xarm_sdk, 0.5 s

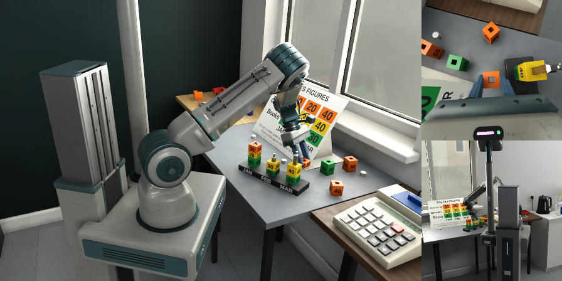R 408 454 830, 40 -24 -89, -51 -86 0, 35. Base. Camera 342 -651 1414, -22 87 -43, 97 25 0
arm.set_servo_cartesian([408.0, 454.4, 829.8, 179.9, -27.5, -30.6])
arm.set_gripper_position(270)
base.move(0.0, 0.0, 0.0)

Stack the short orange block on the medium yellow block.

arm.set_servo_cartesian([390.9, 457.6, 864.3, 179.9, -27.6, -8.6])
arm.set_gripper_position(6)
